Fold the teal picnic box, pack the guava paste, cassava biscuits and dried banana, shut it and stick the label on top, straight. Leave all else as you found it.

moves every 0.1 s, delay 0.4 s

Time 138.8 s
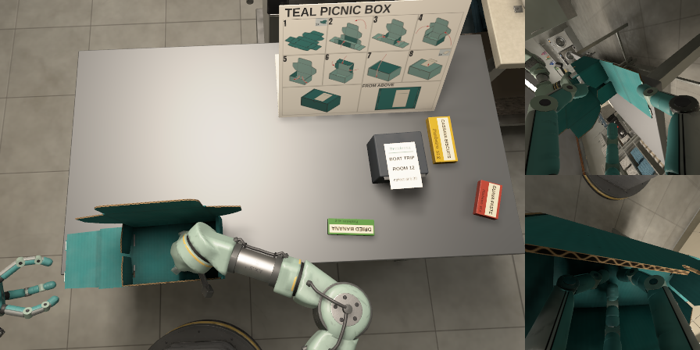C575 R455753266471596500405471513015t500486645i514508647m486508647e537695238 L379744249586542528460591486080t500548647i542476646m459476647e304710167

hold
hold
hold
hold
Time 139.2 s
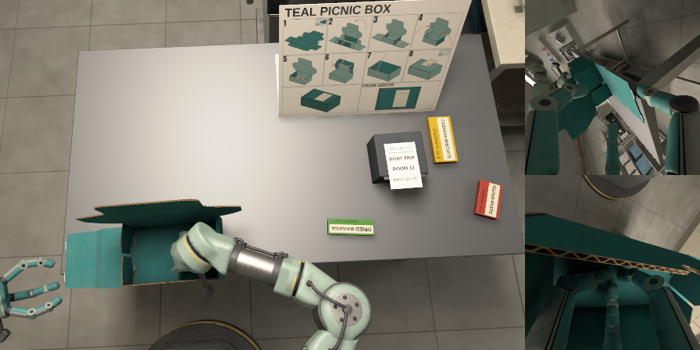C575 R455753266471596500405471513015t500486645i514508647m486508647e537695238 L378748248586541530462591486080t500548647i542476646m459476647e304711166

L502499500
hold
hold
L502499500
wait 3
L508502500500499500500
Rt500482507 L516505500500498500500
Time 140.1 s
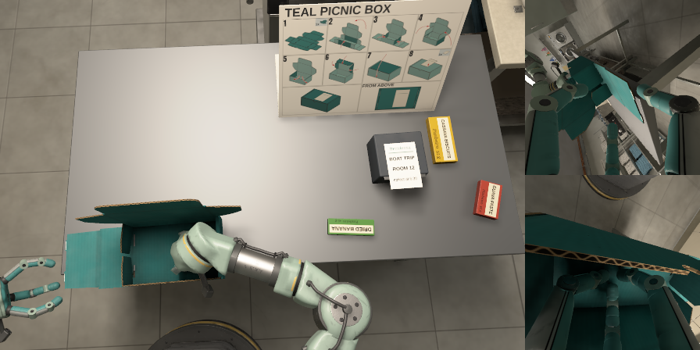C575 R455753266471596500405471513015t500486645i514508647m486508647e537695238 L379748248586541530462591486080t500548647i542476646m459476647e304712166

L523505501
L526501503
L522492503500501500500
Rt500482506 L516482504500502500500
L512471506501504498500
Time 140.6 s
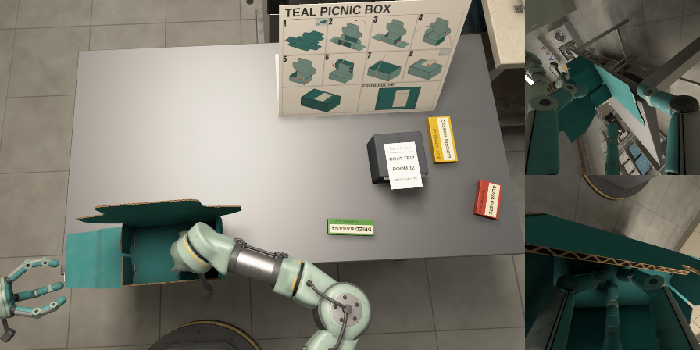C575 R455753266471596500405471513015t500486646i514508647m486508647e537695238 L382749248586541531462591486080t500548647i542476646m459476647e305713167

L513463509501506496500
L517459513502508494500
L522459516502510492500
L526461519503510489500
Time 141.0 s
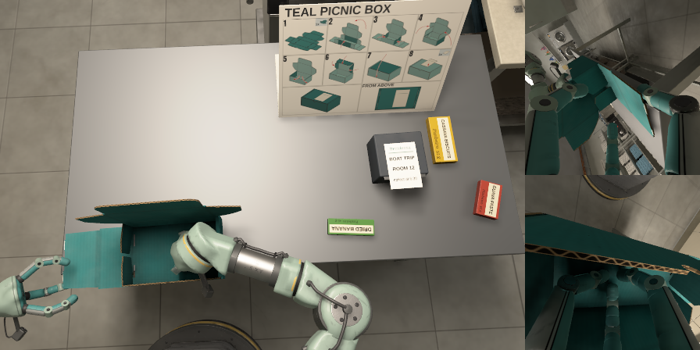C575 R455753266471596500405471513015t500486646i514508647m486508647e537695238 L388745250587540530462592487080t500548647i542476646m459476647e306714170

L529464521503509487500
L530468521504507483500
L531472521504505481500t500498500
L531477520504503478500
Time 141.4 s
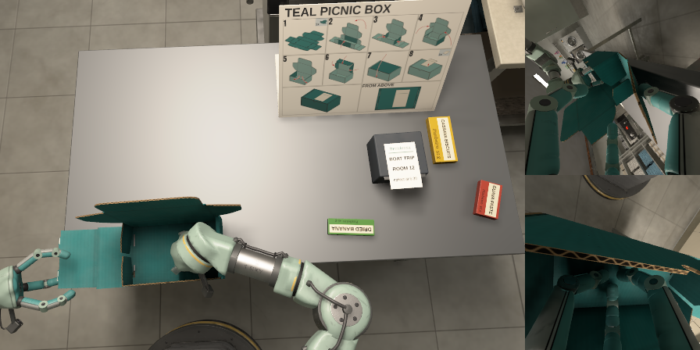C575 R455753266471596500405471513015t500486646i514508647m486508647e537695238 L394732254592532522469595492080t500549647i542476646m459476647e309716179

L529482518504501478500
Rt500483506 L521488513503500484500
L512493507
hold
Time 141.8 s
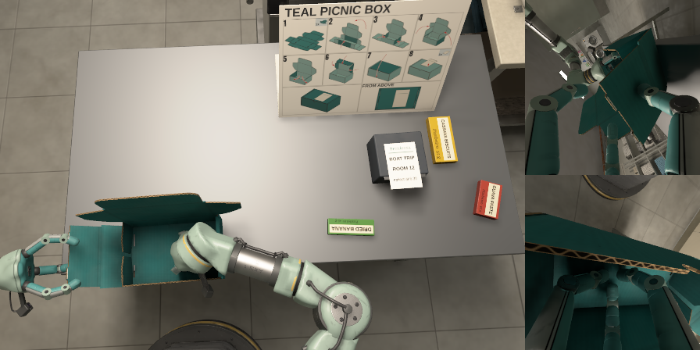C575 R455753266471596500405471513015t500486646i514508647m486508647e537695238 L404722261598513516487599498080t500548647i542476646m459476647e317723188

hold
hold
Rt500483505 L510504504501500492500
L518511507503500487500
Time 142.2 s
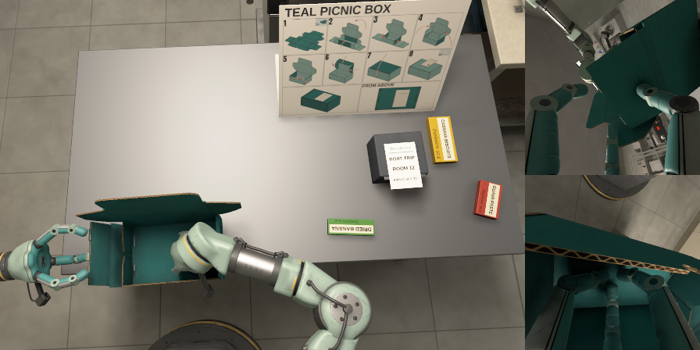C575 R455753266471596500405471513015t500486646i514508647m486508647e537695238 L409719264599499516501600500080t500548647i542476646m459476647e322730191

L519526507505500489500
Rt500483506 L516535504507499497500
L512530501505499508500
L511517500502500516500
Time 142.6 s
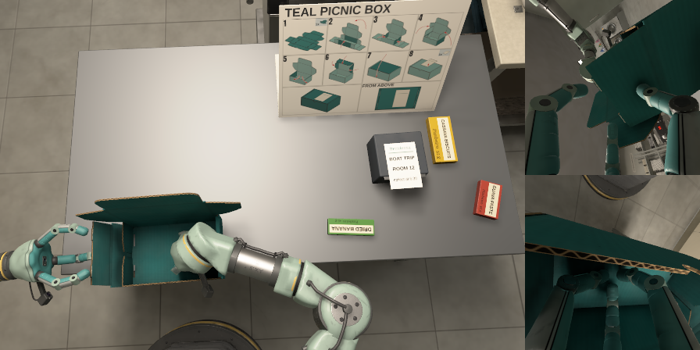C575 R455753266471596500405471513015t500486645i514508647m486508647e537695238 L411720265598493516507600501079t500547647i542476646m459476647e325733192

L511506501499500521500t500504500
Rt500483507 L511499502497500523500t500504500
L512498502496500524500
L511498502496500525500t500500501i499501500
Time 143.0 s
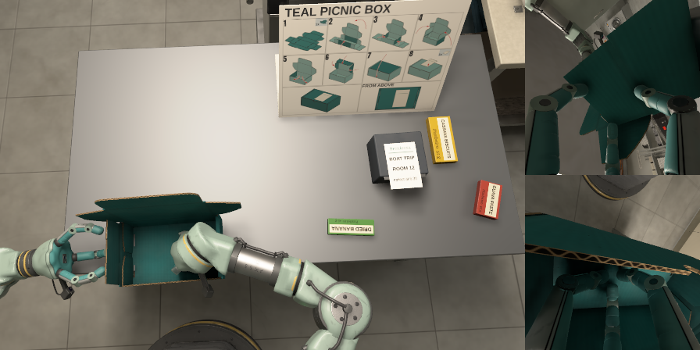C575 R455753266471596500405471513015t500486645i514508647m486508647e537695238 L415729266599494516505600507078t500545646i542476646m459476647e329738192

L512498502496500525500t500499500e495462525
L511499502496500525500t500499500
L512500502496499525500t500496499i494504500m506504499
L512502502496499525500t500491499i488507499m512507498
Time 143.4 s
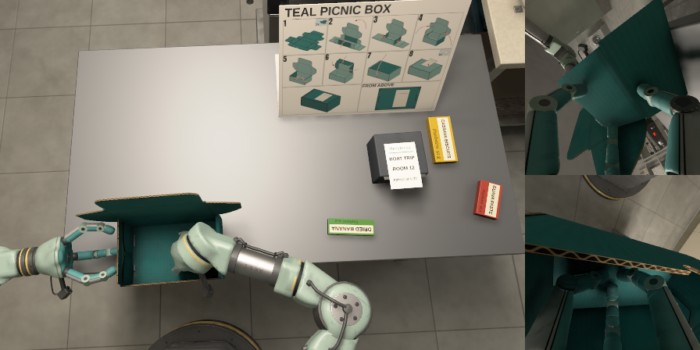C575 R455753266471596500405471513015t500486645i514508647m486508647e537695238 L419730266596524515476597503080t500548647i542475646m459476647e325726199

Rt500483507 L511503502497499525500t500485497i481512496m519511495
L511504502497500525500t500500501i500501500m498499500
L511504502496500525500t500505501i506498502
L511504502496500523500i511495503
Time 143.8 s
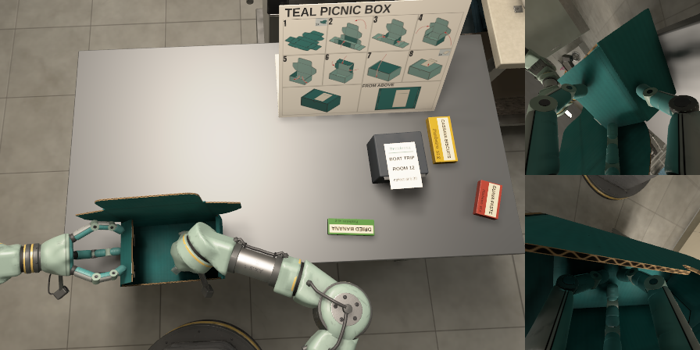C575 R455753266471596500405471513015t500486645i514508647m486508647e537695238 L422731267588546513454589499071t500544646i539477646m464479646e325714207

L508503501497500517500t500505500i510496502m495497501
Lt500501500i508497501
Rt500482507 Lt500499500
hold
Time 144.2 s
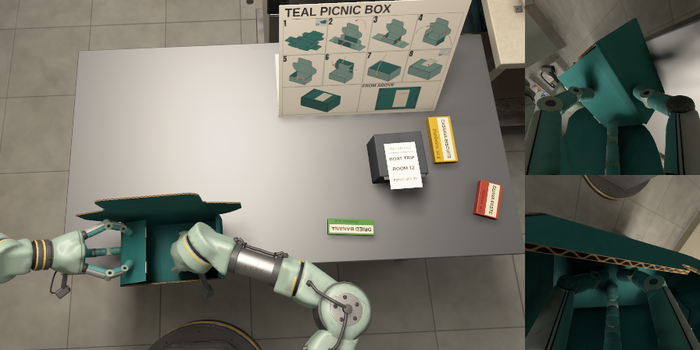C575 R456753266471596500405471513015t500486646i514508647m486508647e537695238 L424733268572568511432573496069t500544647i535479646m464479646e329703216

hold
hold
L503504500499500508500t500498500i499501500m502501500
L505508500498500515500t500492498i491506498m510505498
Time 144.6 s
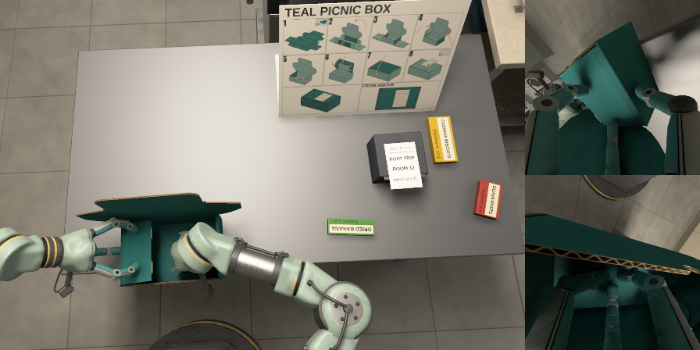C575 R456753266471596500405471513014t500486646i514508647m486508647e537695238 L425734268566574510426567495075t500545647i541476647m462478647e331700219

Rt500482506 L507511501497500521500t500483496i478514494m522512494
L506512501497500523500t500478494i471518490m527516490
L506513502497500524500t500486497i483511495m514509495
L507515501497500524500t500489499i495504500m503503500
L508517501496500524500t500496501i508497505m492497505
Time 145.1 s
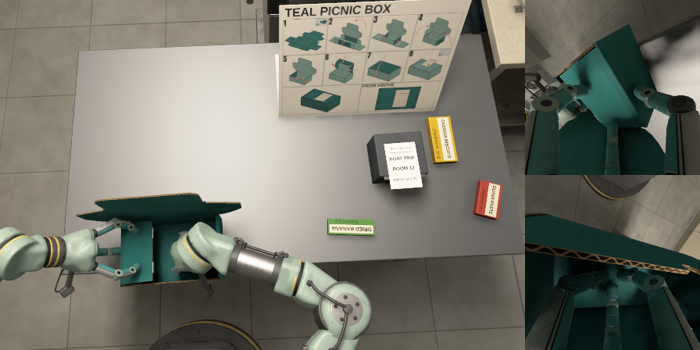C575 R456753266471596500405471513014t500486646i514508647m486508647e537695238 L425736267557582508418557494059t500539645i534479645m471483645e335696222

L508519501496500524500t500499501i509496504m491496505
L507522501496500524500t500500501i509496504m490496505
L505522500496500524500t500502501i504499503m493498504
Rt500483506 L503521500496500524500t500497500i497503500m501503501
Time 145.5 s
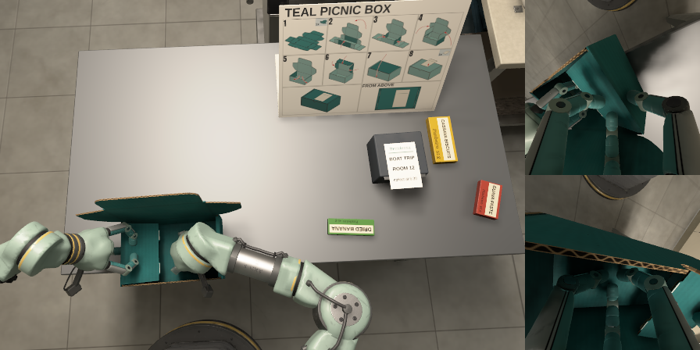C575 R455753266471596500405471513015t500485646i514508647m486508647e537695238 L425739268537593506407537492029t500530644i517489641m486491640e345687230

L501519500496500522500t500490497i488508496m510508496
L499512500498500515500t500480493i477514488m523515488
L497506499499500507500t500472487i470518480m530519479
L496502499501500500500t500472487i475515482m525516481
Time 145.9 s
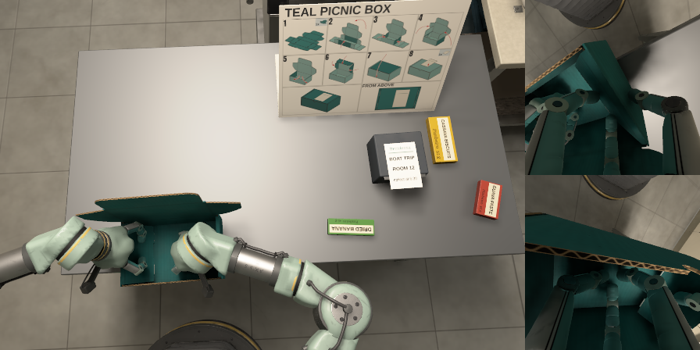C575 R456753266471596500405471513014t500486646i514508647m486508647e537695238 L426746268511599501401511491046t500534646i526484646m477484646e360681236

Rt500482506 L496501499501500496500t500471487i482514487m518515486
L495500499501500495500t500471486i481514486m518515485
L495500499500500495500t500472486m519514485
L496500499500500495500t500472486i480513485m520514484
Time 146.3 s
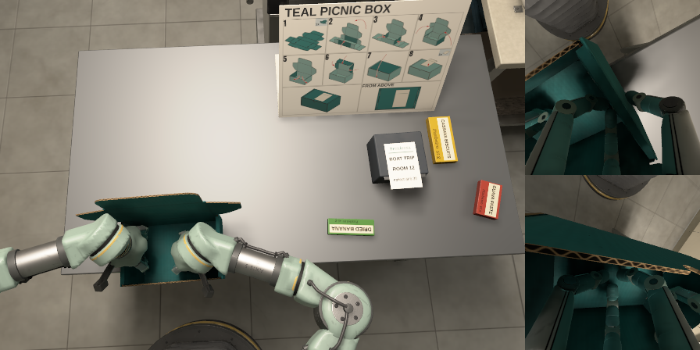C575 R456753266471596500405471513014t500486645i514508647m486508647e537695238 L425749268495600499401495491015t500528644i507493638m495493638e366679238

L496500499501500495500i479512484m521513483
L498498499501501495500t500476488i479510485m521511484
L497498499501501495500t500477487i478512484m522512483
Lt500476486i478512482m523513481
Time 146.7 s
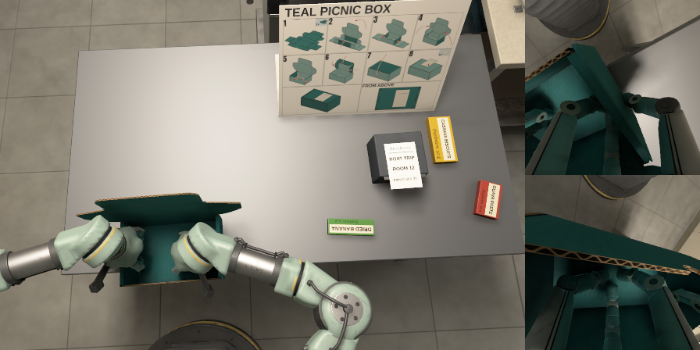C575 R456753266471596500405471513014t500486645i514508647m486508647e537695238 L423749268499600500400499491006t500520643i506497638m495497638e361680237

L497500500500500497500t500475485i477514481m524514480
L497500500500500497500t500475485i476514480m525515479
hold
Lm525516477
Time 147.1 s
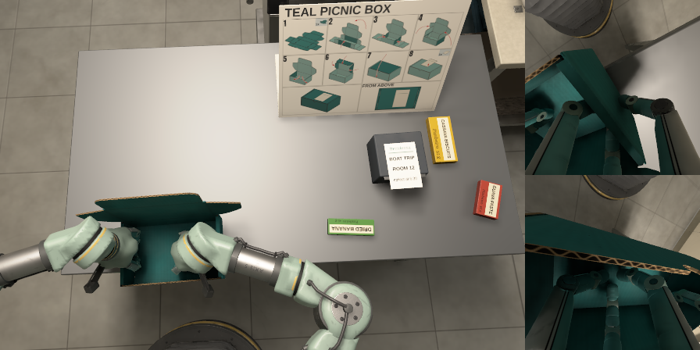C575 R456753266471596500405471513014t500486645i514508647m486508647e537695238 L422749268505600501401505491003t500517643i505497639m495497640e358681235

hold
hold
Rt500481507 L499502499500500502500t500480489i480512485m520513484
L499504500500500504500t500486493i486509491m514510490
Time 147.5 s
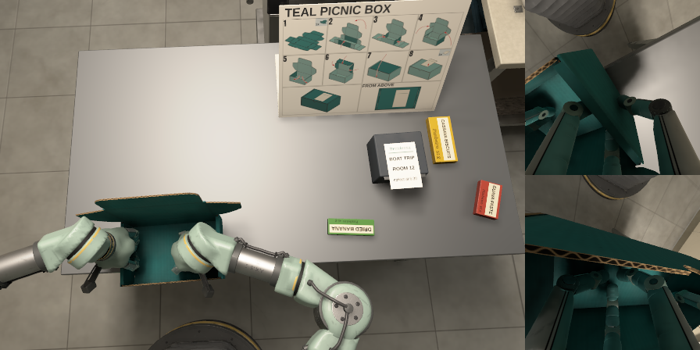C575 R456753266471596500405471513014t500486645i514508647m486508647e537695238 L422749268507600501401507491003t500515644i505496640m496496641e356682235

L500506500499500506500t500490495i491506495m510507494
L501508500499499506500t500492496i493505496m508506495
L502507500499499505500t500496498i498502499m502503498
L503505500t500504501i508496503m491497503
Lt500509503i515492505m483492505
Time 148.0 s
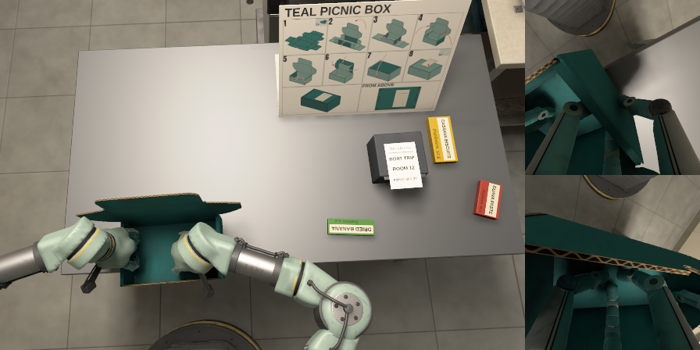C575 R456753266471596500405471513014t500486645i514508647m486508647e537695238 L422749268505600501400505491004t500516644i506496641m495496641e358681236

L502499500t500509503i515492505m483492505
L501480500t500507502
L501460499t500503501i505498501m495497501
L500444500t500501500
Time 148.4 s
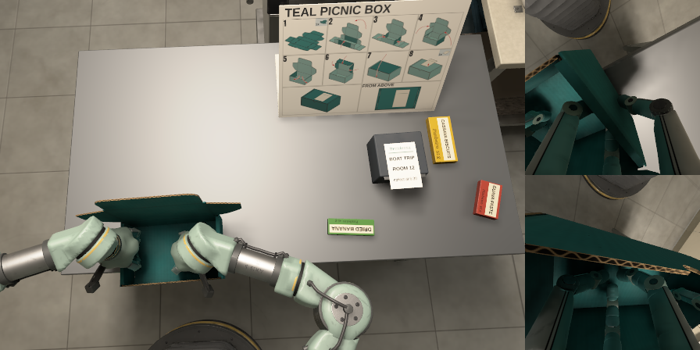C575 R456753266471596500405471513015t500486645i514508647m486508647e537695238 L422751268500600500400500491011t500518644i509494643m491494643e361681237

L499441499500501499500t500498499i498501499m502501499
L495457498501503493500t500498500i499501500m502501500
L490478497503506486500t500499500m501500500
L485495497504508480500t500497499i496502499m504503499
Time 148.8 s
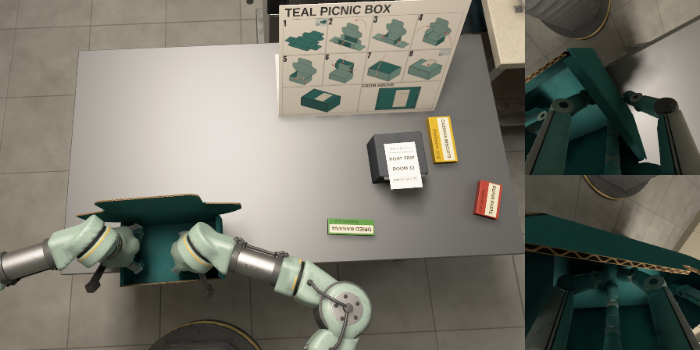C575 R456753266471596500405471513015t500486645i514508647m486508647e537695238 L423744268500600500400500491036t500527647i522487647m477487647e361675236

L484503497504508479500t500499500i499500500m501501500
L488503498503506484500t500496499i496502498m505503498
Lt500494498i493504497m508504497
Rt500481507 Lt500500501i501500500m499499500
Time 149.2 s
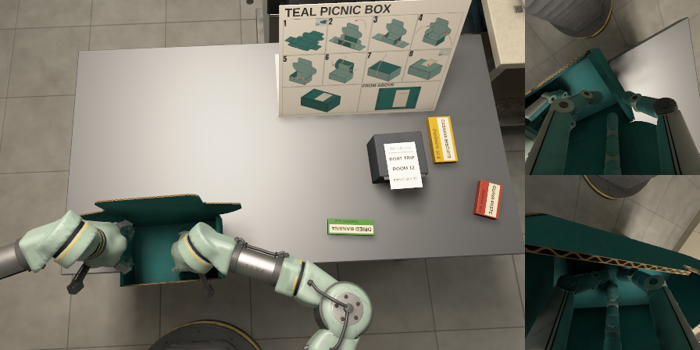C575 R456753266471596500405471513014t500486645i514508647m486508647e537695238 L422731267508600502401508495033t500525647i521488647m479488647e352672233

L500499500t500502501i503498502
hold
Li502499501m498499501
hold
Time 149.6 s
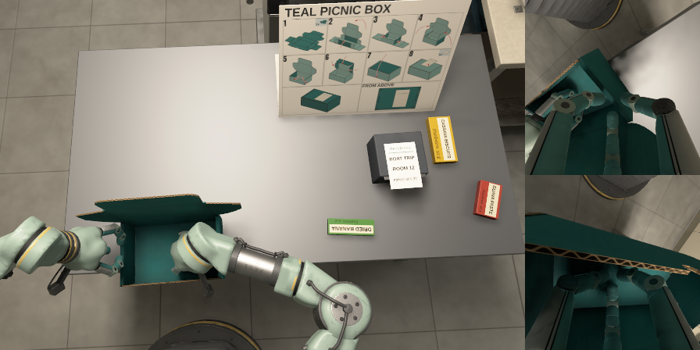C575 R455753266471596500405471513015t500486645i514508647m486508647e537695238 L418732267525597504403525501021t500520645i516491644m485491645e344678229

hold
L500500500
hold
hold
L499504499
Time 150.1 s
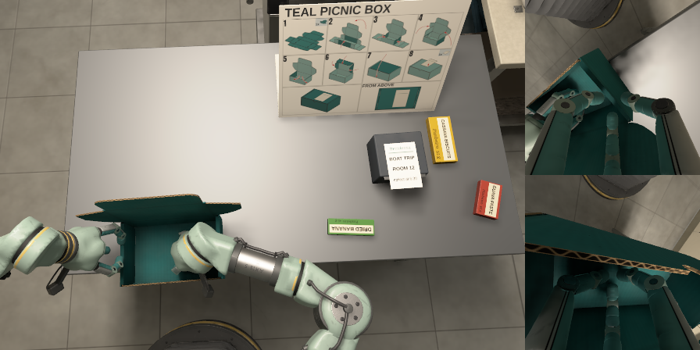C575 R456753266471596500405471513015t500486646i514508647m486508647e537695238 L418732267525597504403525501030t500523647i520489647m480488646e343678229

L499508499
L499511499
L500512499
L500513500
L500514500
Rt500481506 L500518500
L500521500500500501500i501500502
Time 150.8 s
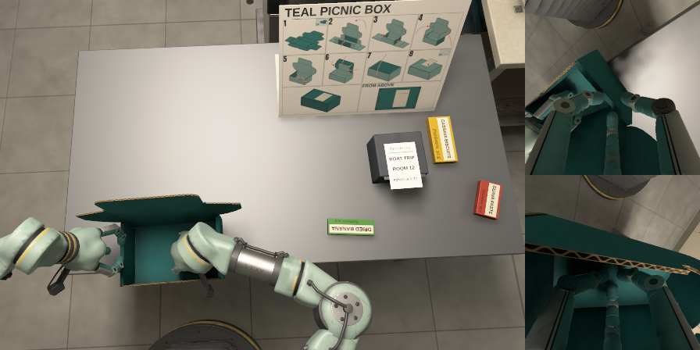C575 R456753266471596500405471513015t500486646i514508647m486508647e537695238 L418735267525597504403525501030t500523647i520489646m480488646e343680228

L500521500
L500521500i501501503m500501501
Li501501504
Rt500482506 Lm500501502
